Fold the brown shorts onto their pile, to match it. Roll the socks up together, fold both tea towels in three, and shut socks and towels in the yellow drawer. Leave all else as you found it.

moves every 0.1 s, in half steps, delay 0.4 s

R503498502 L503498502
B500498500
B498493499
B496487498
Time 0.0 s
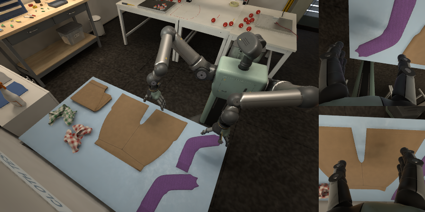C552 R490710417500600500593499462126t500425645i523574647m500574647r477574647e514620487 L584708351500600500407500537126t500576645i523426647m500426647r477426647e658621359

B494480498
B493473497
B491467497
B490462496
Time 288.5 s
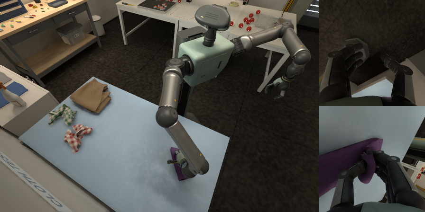C552 R533744336490581558487441580006t500484645i523501646m500508648r477501646e507639344 L706706436500600500528500404044t500531645i523470646m500470647r477470647e707623508

hold
R500502500496500500500
hold
R499500502
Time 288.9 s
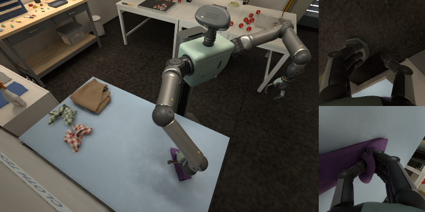C552 R533745335492586550486449585006t500484645i523501646m500508648r477501646e501638345 L705706436500600500528500404044t500531645i523470646m500470647r477470647e707623508

hold
Ri500497499r500498499
R497500501492502498500t500504498i500505500m500498498r500505500
R497500498481502496500t500492500i500517501m500512499r500517501
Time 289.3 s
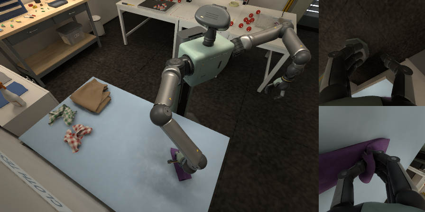C552 R533746335492587549486450585006t500484645i523501646m500508648r477501646e500638346 L706706436500600500528500404044t500531645i523470646m500470647r477470647e707623508

R497498498477500496500t500484500i500521501m500521499r500522501
R499498497479500497500t500483500i500525500m500521498r500526500
R500498496480500498500i500518500m500517499r500518500
R500500496483500497500t500494500i500510500m500507500r500510500
R500500496486500496500m500502500
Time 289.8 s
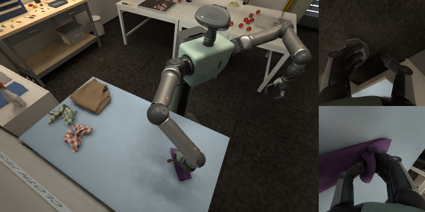C552 R533746334494591542486458590014t500482645i523510646m500514647r477510646e493637348 L706706436500600500528500404044t500531645i523470646m500470647r477470647e707623508

R499498495488500497500m500499500
R501498494488500497500e487506506
R500498496489500498500
R500498496491500499500
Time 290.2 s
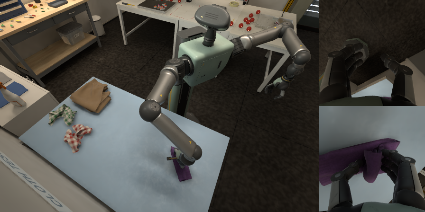C552 R533746333496596529485471594047t500468645i523530647m500532647r477531647e487636351 L706706436500600500528500404044t500531645i523470646m500470647r477470647e707623508

R501498494491500499500
R500498496492500498500
R499500495494500499500
hold
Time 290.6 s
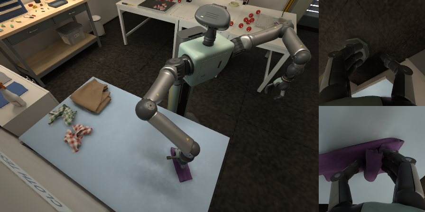C552 R534746331497598520484480597046t500468645i523531647m500532646r477531647e483636352 L705706436500600500528500404044t500531645i523470646m500470647r477470647e707622508

hold
hold
R499494502 L499494502
R499482502e500490500 L499482502e500480496
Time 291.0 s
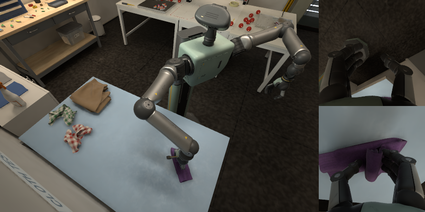C552 R534746330498599516484484597046t500468645i523531647m500532646r477531647e482636353 L705706436500600500528500404044t500531645i523470646m500470647r477470647e707622508

R499466502e501474498 L499468502e501462494
R498454503e503458499 L498454503e500452496
R498448503e501452498 L498446503e500452496
R499446502e503452499 L499446502e500450496
R499450502e503454499 L499450502e499450495
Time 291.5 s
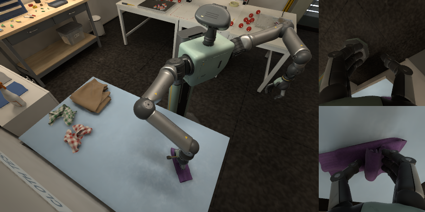C552 R534742329498599516484484597046t500468645i523531647m500532646r477531647e482633353 L706702436500600500528500404044t500531645i523470646m500470647r477470647e707618508

R499460502e504460498 L499458502e500456496
R499460502e504462498 L499460502e501458494
R500460500e507458497 L499462502e501456494
R499474502e508466495 L499474502e501462494
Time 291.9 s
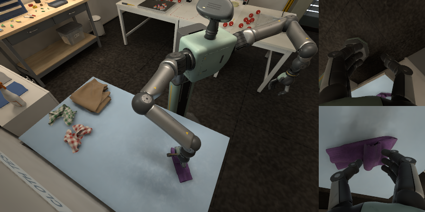C552 R534731330498599516484484597046t500468645i523531647m500532646r477531647e481623353 L706691436500600500528500404044t500531645i523470646m500470647r477470647e707608508

L498490503
R499498502
hold
hold
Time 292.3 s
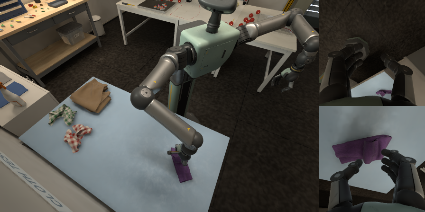C552 R534724329498599516484484597046t500468645i523531647m500532646r477531647e482615353 L706684436500600500528500404044t500531645i523470646m500470647r477470647e707600508

hold
Rt500501501
Rt500514503i500497503m500495502r500497503
Rt500537502i500489507m500490506r500490506
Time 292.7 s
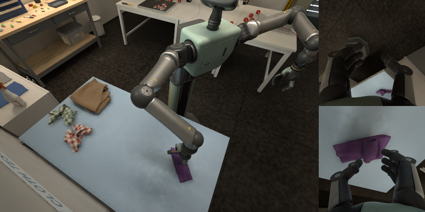C552 R534723330498599516484484597046t500468645i523531647m500531646r477531647e482614353 L706683436500600500528500404044t500531645i523470646m500470647r477470647e707600508

Rt500556493i500484508m500482508r500483508
Rt500560483i500483506m500482506r500482506
Rt500545481i500485502m500487503r500485502
Rt500528485i500490500m500491500r500490500
Rt500520486i500493499m500487500r500494500
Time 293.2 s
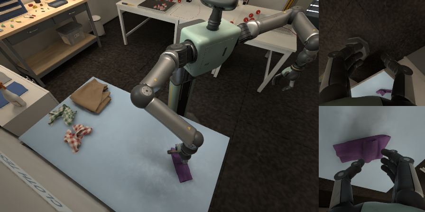C552 R534723330498599516484484597024t500485649i523527652m500527651r477527651e482614353 L705683436500600500528500404044t500531645i523470646m500470647r477470647e707600508

Rt500517487m500486500r500497500
R499498502498500499500t500513489
R501498498491500499500t500514488m500487500
R503496495483500497500t500516485
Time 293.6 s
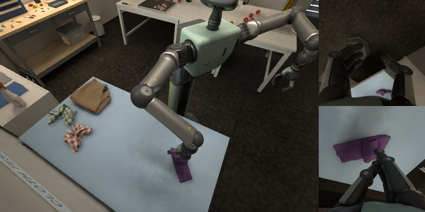C552 R534723330498599516484484597000t500520643i523511656m500531657r477511656e482614353 L705683436500600500528500404044t500531645i523470646m500470647r477470647e707600508

R505494491474500496500e469512516
R506494490468500495500m500490500e462516521
R505496491466498494500t500514486
R504496493466498494500t500516485
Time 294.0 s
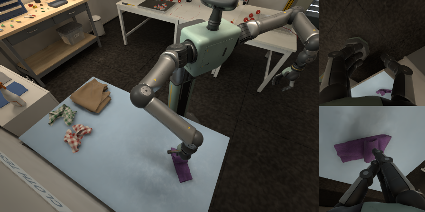C552 R534723329498599511484488598000t500519643i523509656m500532658r477509656e480614354 L706683436500600500528500404044t500531645i523470646m500470647r477470647e707600508

R505498496468500495500t500514486m500490500
R504498498468500495500t500514486
R503498499466498494500t500514487
R502500501466498494500t500515486m500492500e471524525
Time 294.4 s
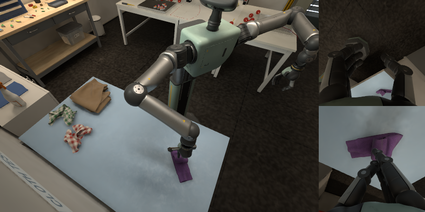C552 R536722326502599488483512598000t500520642i523509655m500533658r477509656e472617359 L705683436500600500528500404044t500531645i523470646m500470647r477470647e707600508

R500500504466500494500t500514487
R500500504466500494500
R501500505466498494500m500493500
R499502509469498493500t500513488
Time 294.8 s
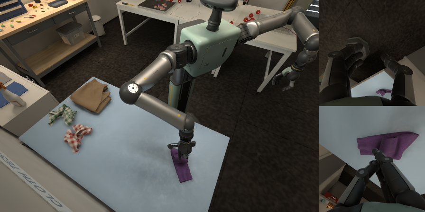C552 R537722325506593465484536592000t500520641i523509655m500532658r477509656e466621363 L706683436500600500528500404044t500531645i523470646m500470647r477470647e707600508

R497500510473500495500
R498500511477500496500m500494499e476522528
R500500512480500495500t500512490m500494499
R501502510481498496500m500493499
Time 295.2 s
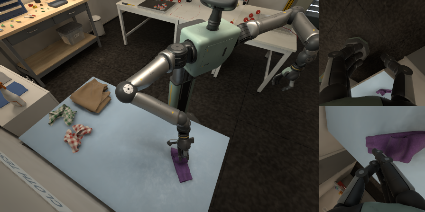C552 R537722325510582443485558580000t500520640i523509655m500533658r477509656e460625369 L705683436500600500528500404044t500531645i523470646m500470647r477470647e707600508

R499500509483498497500t500513489m500491498
R499500509484500495500t500513490e516530489
R498500508484500495500m500494498e526540480
R496502507483500497500t500509492m500491498e533546476
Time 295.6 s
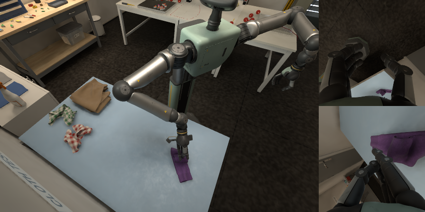C552 R537723327513570429488572569000t500519641i523509655m500533658r477509656e456629373 L705683436500600500528500404044t500531645i523470646m500470647r477470647e707600508

R497500505483500497500t500508492m500489499
R499502506483498497500t500508492e537556485
R503502507481498496500t500510490e520566505
R499502509483500497500t500507493m500490500e505572526
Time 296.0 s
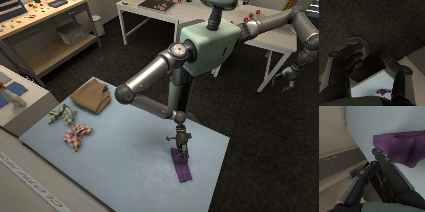C552 R537723328514563423489578562000t500523638i523509655m500533656r477509656e461636370 L705683436500600500528500404044t500531645i523470646m500470647r477470647e707600508

R501502510486500496500t500508493e494566541
R500502507486500496500t500508492m500487499e486560550
R494502506485502498500t500507493m500489500e482554552
R494502506487500499500t500509491m500488500e488546551
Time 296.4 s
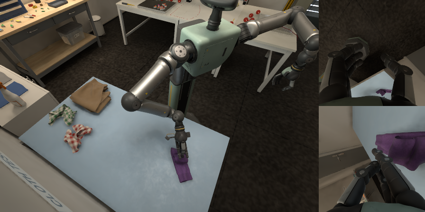C552 R537723330516553417491585552000t500524637i523509655m500532656r477509656e464649371 L706683436500600500528500404044t500531645i523470646m500470647r477470647e707600508

R497502505487500499500t500508492m500490500e490538543
R499506509481500496500t500507493m500490500e496550554
R498510515474500493500t500509492m500490499e498564573
R495514516468500495500e505568580
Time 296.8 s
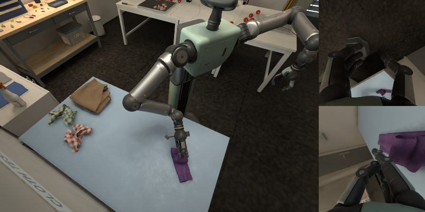C552 R536724331516544412492590544000t500523637i523509655m500532657r477509656e461660382 L705683436500600500528500404044t500531645i523470646m500470647r477470647e707600508

R495518516466500494500t500509493e516564575
R497526512471500494500t500507494m500490499e522558565
R499532506477500496500t500509493e525548552
R500534500485500498500t500508493m500489499e522538541
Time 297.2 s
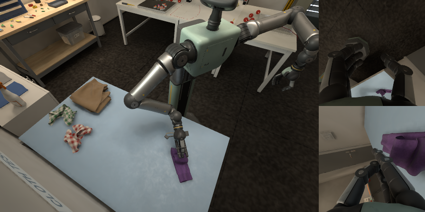C552 R536725333517530406495595529000t500523637i523509655m500532657r477509656e460672396 L706683436500600500528500404044t500531645i523470646m500470647r477470647e707600508

R499530497t500511492e514526534
R498522499t500510493m500487499e507514523
Rt500512493m500485499
Rt500513492m500485500
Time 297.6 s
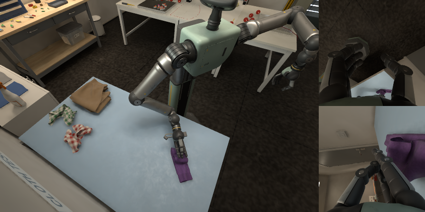C552 R535732334517509402498600509000t500523637i523509655m500532657r477509656e465683408 L706683436500600500528500404044t500531645i523470646m500470647r477470647e707600508

Rt500513491
Rt500511493
Rm500479499
Rm500476498
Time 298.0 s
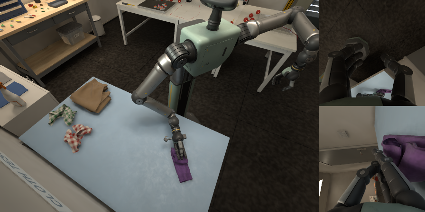C552 R535735334517509402498600508000t500525638i523509655m500534657r477509656e466685411 L706683436500600500528500404044t500531645i523470646m500470647r477470647e707600508

R500500500m500472498
R500504496t500511492m500469497
R501508491501500498500m500477498e503506507
R502506485t500511492m500478499e504506509
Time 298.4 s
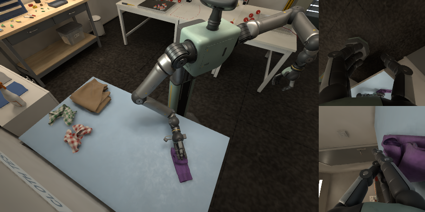C552 R535735334517509402498600509000t500525640i523509655m500536657r477509656e466685411 L706683436500600500528500404044t500531645i523470646m500470647r477470647e707600508

R502506480t500512492m500475498e506506506
R504504474m500471497
R503502472m500468497
R505500473t500511493m500466496
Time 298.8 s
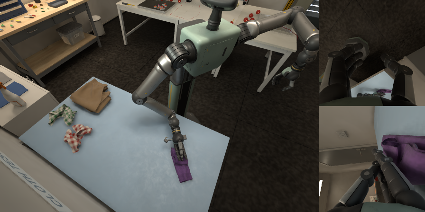C552 R536736332517509402499600509000t500525640i523509655m500536658r477509656e467686412 L706683436500600500528500404044t500531645i523470646m500470647r477470647e707600508

R504502474m500462495
R505502473m500460494
R503498472t500510493m500457492
R502500473m500456491
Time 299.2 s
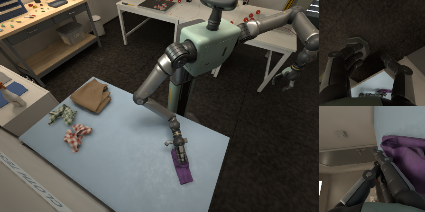C552 R537737326517509402499600509000t500524641i523509655m500536658r477509656e468686411 L706683436500600500528500404044t500531645i523470646m500470647r477470647e707600508

R502500473t500512492m500454490
R505500473m500452488
R505498473m500450487
R504498474m500448485
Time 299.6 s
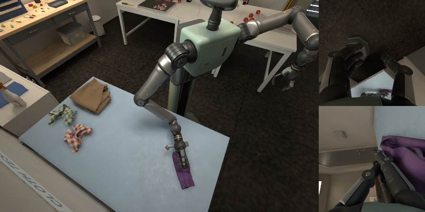C552 R538737319517509402499600509000t500522643i523509655m500532658r477509656e470687408 L706683436500600500528500404044t500531645i523470646m500470647r477470647e707600508

R504498474m500446484
R502500473m500461492
R503500472m500458490
R504498474m500456489
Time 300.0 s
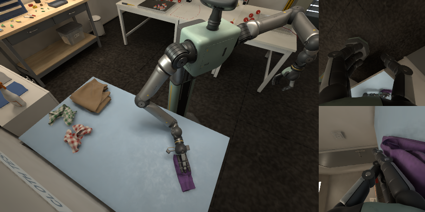C552 R539737313517509402499600509000t500521643i523509655m500531658r477509656e472687405 L706683436500600500528500404044t500531645i523470646m500470647r477470647e707600508

R503498476m500453488
R502498480m500451487
R501500487m500449485
R501500494m500470495
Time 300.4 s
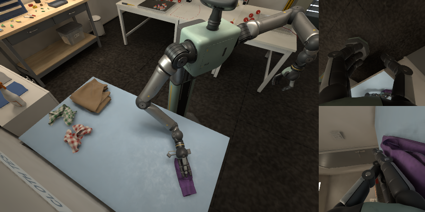C552 R540737307517509402499600509000t500521643i523509655m500531658r477509656e473688403 L706683436500600500528500404044t500531645i523470646m500470647r477470647e707600508

Rm500468494
Rm500465493
Rm500461492
R497496501m500459491
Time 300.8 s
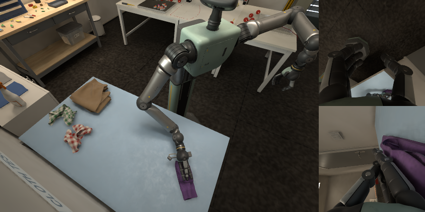C552 R541737304517509402499600509000t500521643i523509655m500531658r477509656e475688402 L706683436500600500528500404044t500531645i523470646m500470647r477470647e707600508

R497480501m500456490
R499464502m500454489
R499456502503500502500m500474496
R498458503508500502500m500482498
R496466502518500501500m500485499
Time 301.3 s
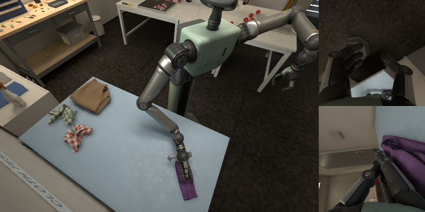C552 R541736304517509402499600509000t500522643i523509655m500531658r477509656e474687401 L706683436500600500528500404044t500531645i523470646m500470647r477470647e707600508

R495476504527500505500m500484499
R494480506532500505500t500510492m500484500
R493482508532500505500t500509492
R493484508532500505500t500509491m500483500
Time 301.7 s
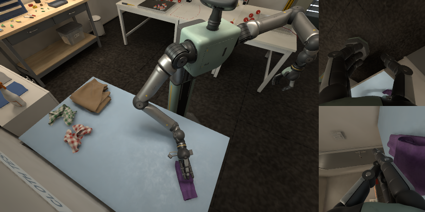C552 R541727304517519403497598519000t500524641i523509655m500535658r477509656e467681399 L706683436500600500528500404044t500531645i523470646m500470647r477470647e707600508

R494488510532500505500t500510490m500484500
R495490509532502505500t500511489m500487500
R495494509531502507500t500513488m500485500
R496494507529502506500t500513488m500480499
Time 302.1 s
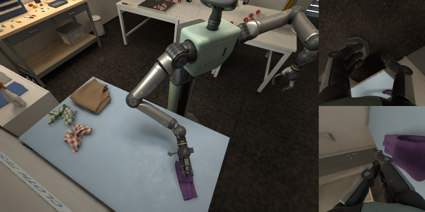C552 R540724305516542411493591542000t500522642i523509655m500535658r477509656e459669394 L706683436500600500528500404044t500531645i523470646m500470647r477470647e707600508

R496496507528504503500t500515486
R498498508528504503500
R498502508526504504500m500482499
R497502505527504502500t500513489e532540489
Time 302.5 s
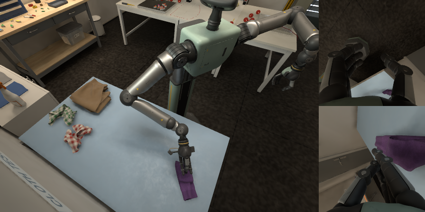C552 R539723307512561422491579561000t500521641i523509655m500533658r477509656e455658389 L705683436500600500528500404044t500531645i523470646m500470647r477470647e707600508

R496504507530506504500t500514488e544542473
R496504507532506505500m500483498e556538461
R499506506533506503500t500514487m500484498e565534455
R500508507533506503500t500513488m500484498e563518447
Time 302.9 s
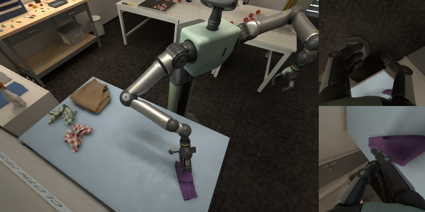C552 R539724308509574433492568573000t500520641i523509655m500533658r477509656e458661387 L705683436500600500528500404044t500531645i523470646m500470647r477470647e707600508

R503508507533506503500m500491499e551486435
R501506505534506502500t500513489m500486497e534446427
R498506503534508502500t500514488m500491498e525428431
R493508503534508502500m500487497e526432441
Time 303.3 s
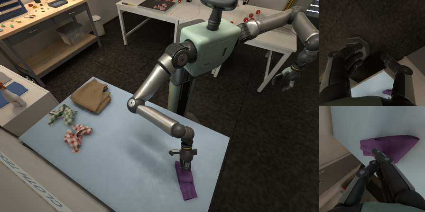C552 R538725310504587451494549587000t500518642i523509655m500532658r477509656e469667379 L706683436500600500528500404044t500531645i523470646m500470647r477470647e707600508

R496510502532508501500t500510491e530444450
R496510502532508501500t500510491m500487499e533454457
R499508502525506501500t500510490e530464466 L499498502
R499504502516502500500t500509492m500484498e522478478
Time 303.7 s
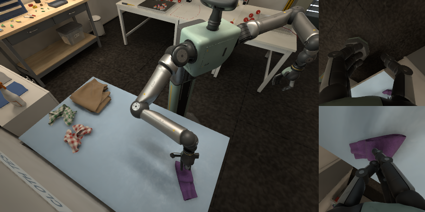C552 R538727311501596473498527596000t500522639i523509655m500531657r477509656e475654365 L706683436500600500528500404044t500531645i523470646m500470647r477470647e707600508

R499500502508502498500t500510491m500487499
R499498502503500499500t500510490m500484499
Rt500509491m500488500
R499500502500500500500t500508491
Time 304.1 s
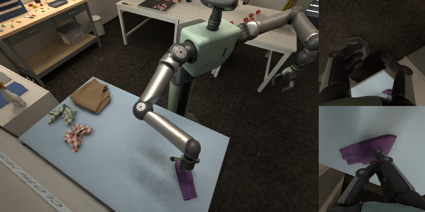C552 R538729311500600492503508600000t500522638i523509655m500530656r477509656e480646358 L706683436500600500528500404044t500531645i523470646m500470647r477470647e707600508

Rt500510490m500486499
R499498502t500509491m500487499 L499502502
R499496502t500511490m500488499e501496494 L499510502e501506494
Rm500488499e500496493 L499518502e500516496
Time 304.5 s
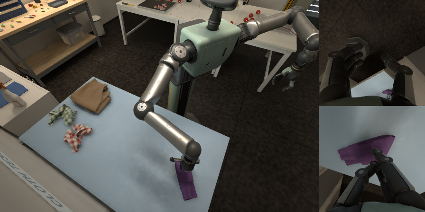C552 R538729311500600493503507600000t500521638i523509655m500531657r477509656e480646358 L705683436500600500528500404044t500531645i523470646m500470647r477470647e707600508

Rt500509492e498498492 L499522502e500524496
R499496502t500510491m500488498e498500492 L499526502e500528496
Rt500509493e499500490 L498532503e500532496
Rt500511491m500487498e501500491 L498536503e500536496
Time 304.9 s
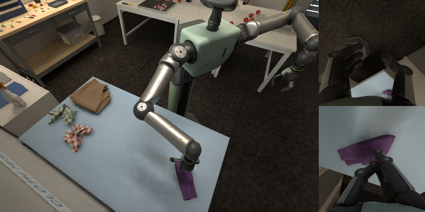C552 R538729311500600493503507600000t500521638i523509655m500530657r477509656e480645357 L705686436500600500528500404044t500531645i523470646m500470647r477470647e707602508

Rt500509492m500485498e500500493 L499538502e500536496
R499498502t500511490m500488500e500500493 L499538502e500536496
Rt500509492e501504494 L499536502e500536496
Rt500510490m500485499e503504495 L499532502e500534496
